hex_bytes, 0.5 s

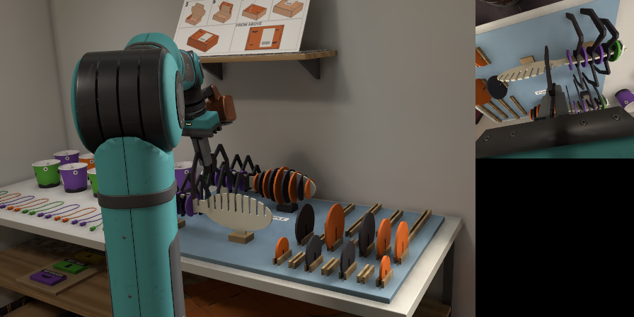R -94 272 1190, 15 97 22, -84 1 54, 4. Camera 475, -1 22 97, 100 6 0

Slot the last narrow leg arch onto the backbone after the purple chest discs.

8F38C99FE800800800FFF
